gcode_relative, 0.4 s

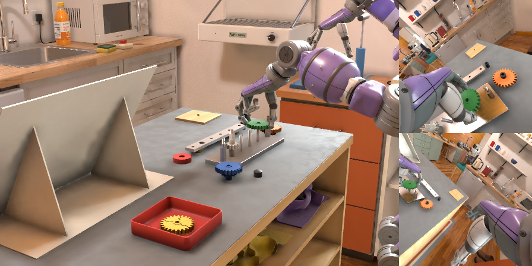R 353 38 215, 0 0 -100, 100 0 0, 96, tips 15 -12 123, 21 106 124, 4 106 125, -13 107 122. L 504 346 72, 0 0 -100, -96 30 0, 56, tips 16 -9 125, 23 -81 125, 6 -81 125, -10 -43 55. Base. Camera 208 1703 489, 31 -90 -31, -95 -32 -1

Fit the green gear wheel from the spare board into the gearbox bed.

T2 G91 G1 X-3.8 Y-0.7 Z-1.0 A0.0 B0.0 C0.0 S41.5
T2 M100 (thumb) -1.0 -1.2 -1.0
